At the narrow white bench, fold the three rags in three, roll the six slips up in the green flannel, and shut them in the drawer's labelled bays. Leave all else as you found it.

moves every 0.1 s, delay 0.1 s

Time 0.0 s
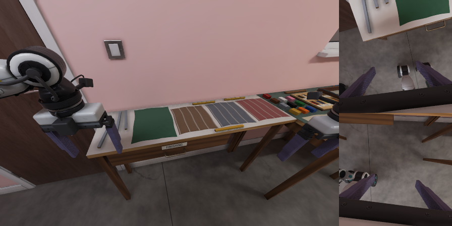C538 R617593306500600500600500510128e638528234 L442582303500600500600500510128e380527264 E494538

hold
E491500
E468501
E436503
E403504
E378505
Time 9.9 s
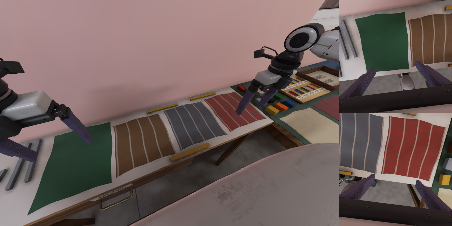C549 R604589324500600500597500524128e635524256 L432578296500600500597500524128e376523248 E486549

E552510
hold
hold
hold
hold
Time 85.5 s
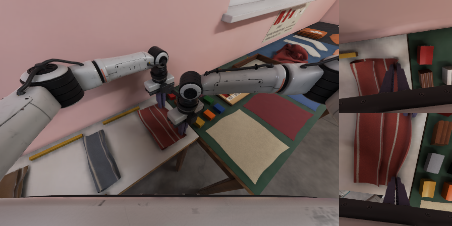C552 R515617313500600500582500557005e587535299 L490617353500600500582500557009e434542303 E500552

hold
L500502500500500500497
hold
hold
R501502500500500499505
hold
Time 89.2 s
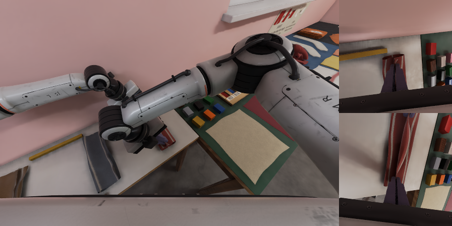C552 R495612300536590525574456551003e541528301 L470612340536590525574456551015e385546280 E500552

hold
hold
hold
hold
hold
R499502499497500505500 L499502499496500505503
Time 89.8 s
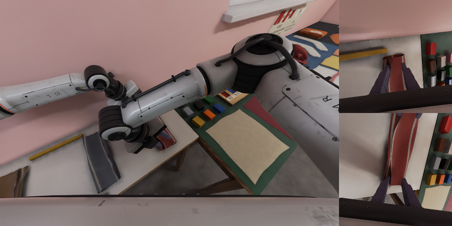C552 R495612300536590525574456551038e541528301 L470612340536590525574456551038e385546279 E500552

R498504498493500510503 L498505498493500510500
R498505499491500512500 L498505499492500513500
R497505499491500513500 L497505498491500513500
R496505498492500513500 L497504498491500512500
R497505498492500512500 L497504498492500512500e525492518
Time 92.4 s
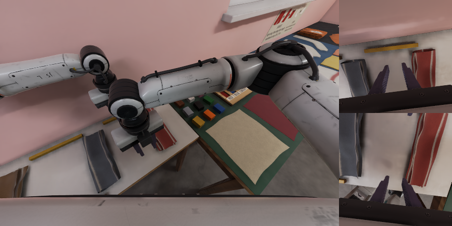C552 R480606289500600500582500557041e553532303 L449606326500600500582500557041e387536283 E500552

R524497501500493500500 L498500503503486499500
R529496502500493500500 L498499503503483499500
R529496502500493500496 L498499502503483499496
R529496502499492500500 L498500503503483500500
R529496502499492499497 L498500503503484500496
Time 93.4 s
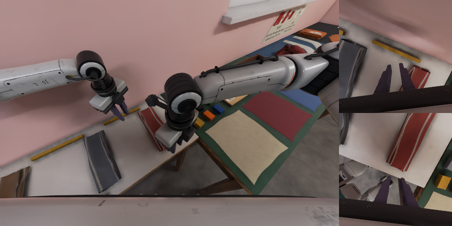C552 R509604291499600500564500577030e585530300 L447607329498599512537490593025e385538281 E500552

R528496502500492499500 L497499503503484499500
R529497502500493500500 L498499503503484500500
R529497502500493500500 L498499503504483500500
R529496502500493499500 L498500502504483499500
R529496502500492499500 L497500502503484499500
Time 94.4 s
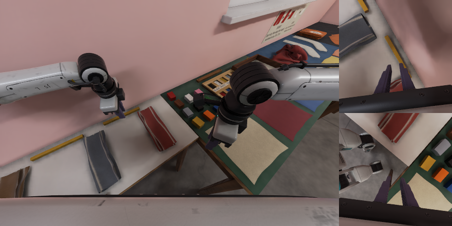C552 R539600293500600500540500591030e614530282 L445606332491598520477478595025e385539281 E500552

R529496502500493500500 L497498502504484500500
R528496502500493500500 L497498502503483500500
R528497501500493499500 L497501502503485499500
R526498500500493499500 L497503503502491500500
R524499499500493500500 L497506503
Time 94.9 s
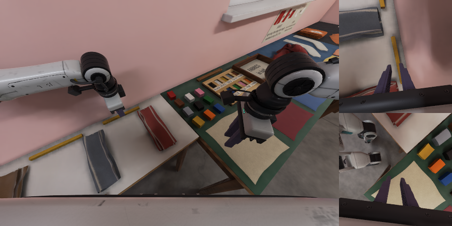C552 R557596294500600500526500597030e628529265 L443605333485596523448472581025e387537283 E500552

R523500498500493500500 L497507503
R522500498500493499500 L497507503
R522500498500493499500 L497507503
R523500498500493500500 L497507504
R523500497500494500500 L497507504
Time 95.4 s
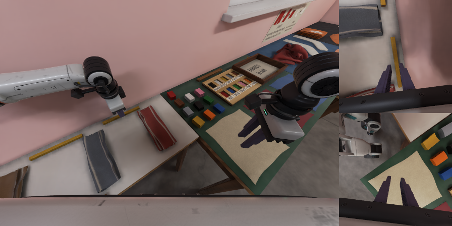C552 R569596293500600500512500599030e634531252 L441609335484596523447472580025e387539282 E500552

R522500497500494499500 L498507503
R522500498500493499500 L497507503
R521500499500494500500 L497507503
R513500499500496500500
hold
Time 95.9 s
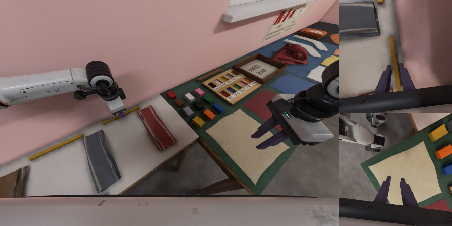C552 R580596291500600500501500600030e637532242 L440612337484596523448472581025e387540282 E500552

R500500500
hold
L500500500
L500503500
L500505500
L500506500
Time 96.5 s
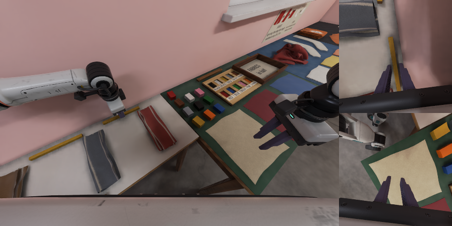C552 R581596291500600500499500600030e637532241 L440613337484596523448472580025e387540282 E500552

L500506500
L500506500
L500505500
L500503500
hold
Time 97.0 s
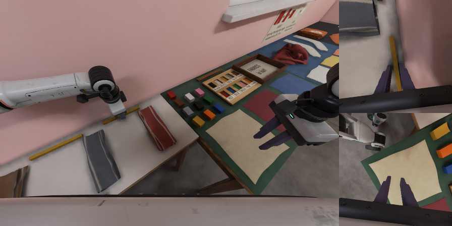C552 R581596291500600500499500600030e637532241 L440616337484596523448472580024e387542282 E500552

hold
L500503501500500500496
hold
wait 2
L500502501500500500496
hold
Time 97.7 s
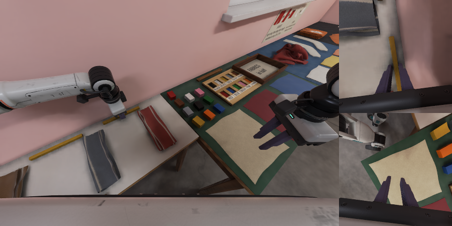C552 R581596291500600500499500600030e637532241 L440616337484596523448473581016e387542282 E500552

L500502500500500500496
hold
L500502500
L500502500500500500496
L500502500500500500496
L500502500500500500505
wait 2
L501496499
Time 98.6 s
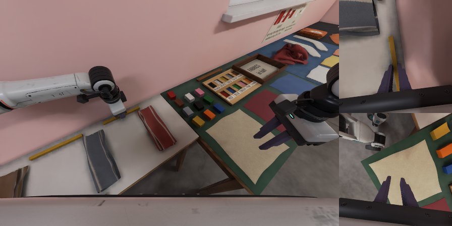C552 R581596291500600500499500600030e637532241 L440616337484596523448472580015e387542282 E500552

L502490497
L502487497500500500505
L503485496
L508482489
L514478482
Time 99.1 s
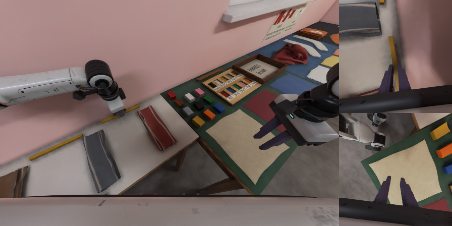C552 R581596291500600500499500600030e637532241 L442609334484596523448472580013e387539282 E500552

L517476479
L518478480
L516485482499506500500
L515493483499512500500
L514497484500515500500
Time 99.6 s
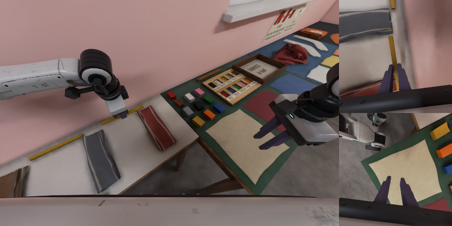C552 R581596291500600500499500600030e637532241 L451599323486596524455472585013e388536284 E500552

L514497484500515499500
L514497484500515499500
L514497484500515500500
L514497484499515500500
L514497484499515500500e501494502
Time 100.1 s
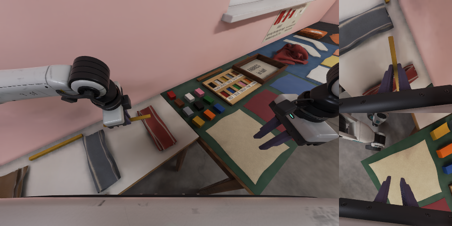C552 R581596291500600500499500600030e637532241 L459597314494596527481472594013e388535284 E500552

L514497484500515500500
L513497485500514499500
L508498491499509499500
hold
L500500500500500500500
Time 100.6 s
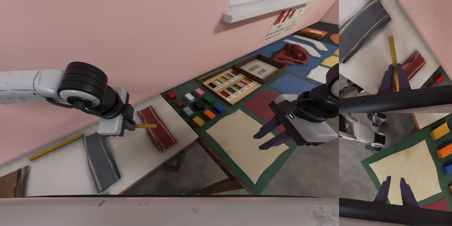C552 R581596291500600500499500600030e637532241 L464596308500596527500473596013e389534284 E500552

hold
hold
B497500494
B493500484
B488500473
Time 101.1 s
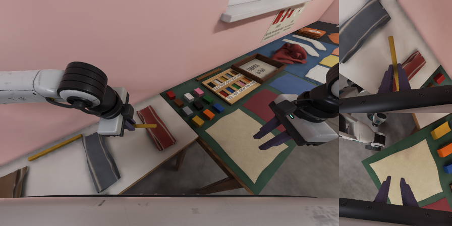C552 R581596291500600500499500600030e637532241 L464596308500596527500473596013e389534284 E500552

R501500499 L501499500 B483501462
L501500500 B479501452
B475501443
R501500499 L501500500 B472501436
R501500499500501500500 B469502431
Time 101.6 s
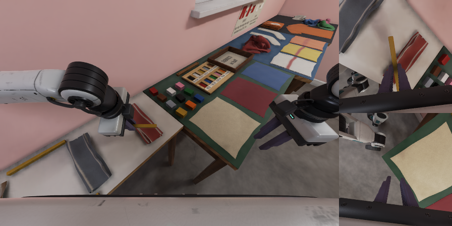C552 R582596291500600500499500600030e637532240 L464596309500596527500473596013e389534285 E500552

R500500499 B467503427
B466503424
B466502423
B467502424
B468502427
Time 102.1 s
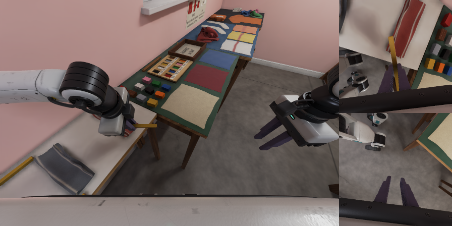C552 R582596291500600500500500600030e636533246 L464596309500596527500473596013e387534283 E500552

B470502431
B472502437
L500500500 B475502445
B479501453
R499500501 B484500462
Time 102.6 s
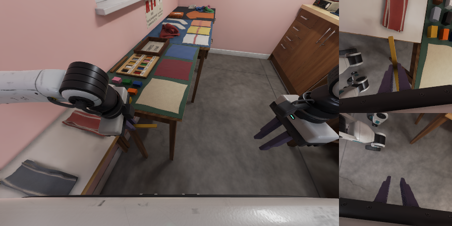C552 R582596291500600500500500600030e637533241 L464596309500596528500472596013e389534285 E500552

B489500473
L499500500 B493500485
R499500501500499500500 L498500500
B494500500
B486500500
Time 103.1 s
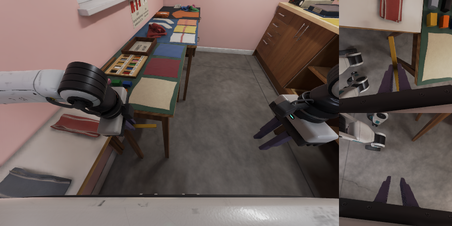C552 R581596291500600500499500600030e637532240 L464596308500596527500473596013e389534284 E500552

B476500500
B468500500
B460500500
B453500500
B446500500
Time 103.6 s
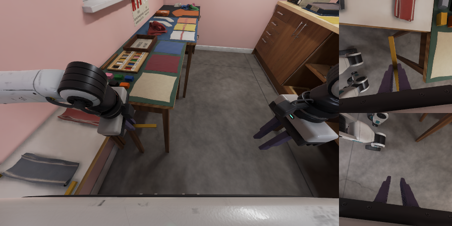C552 R581596291500600500499500600030e637532243 L464596308500596527500473596013e389534287 E500552

B441500500
B437500500
B435500500
B433500500
B432500500
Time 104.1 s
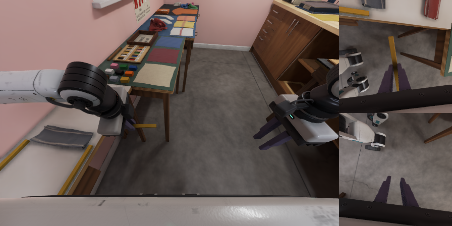C552 R581596291500600500499500600030e637533241 L464596308500596527500473596013e389534284 E500552

B432500500
B434500500
B437500500
B441500500
B446500500
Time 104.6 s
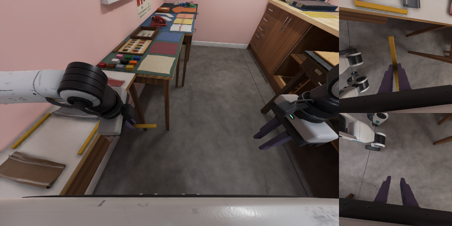C552 R581596291500600500499500600030e637533244 L464596309500596528500472596013e389534288 E500552

B452500500
B459500500
B467500500
B475500500
B483500500
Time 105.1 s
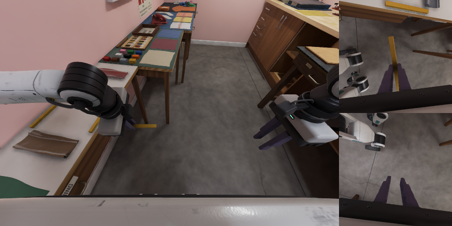C552 R581596291500600500499500600030e637533241 L464596309500596528500472596013e389534285 E500552

B492500500
B498500502
B501500508
B501500516
B500500523
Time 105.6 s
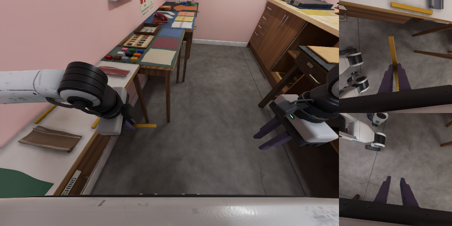C552 R581596291500600500499500600030e637533240 L464596308500596527500473596013e389534285 E500552

B499500530
R499500500 B499500538
B500500544
L499500500 B500500550
R500500501 B500500556
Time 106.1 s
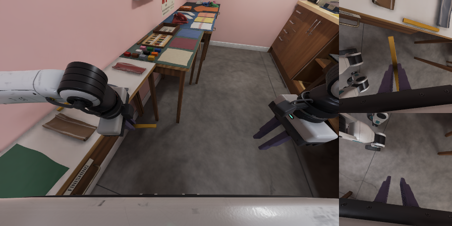C552 R581596291500600500499500600030e637532241 L464596308500596527500473596013e389534284 E500552

B500500562
B500500566
B500501570
B500501574
L499500499 B500500577
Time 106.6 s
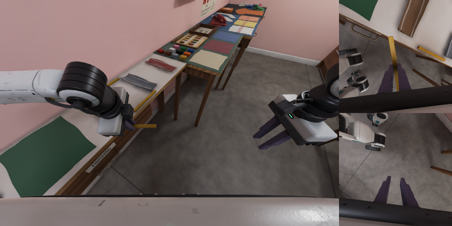C552 R581596292500600500499500600030e637532241 L464596308500596528500472596013e388534284 E500552

B500499579
R500500500 B500500580
B500500581
B500500582
L500500500 B500500582
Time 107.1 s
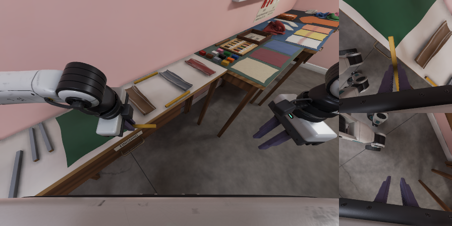C552 R581596292500600500499500600030e638532237 L463596308500596528500472596013e391534287 E500552

B500500580
B500500578
B500500576
B500500573
B500500569
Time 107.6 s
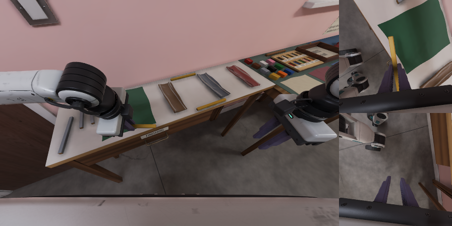C552 R581596292500600500499500600030e637532241 L463596308500596528500472596013e388534284 E500552

B500500565
B500500560
B500500555
B500500549
L501500500 B500500542
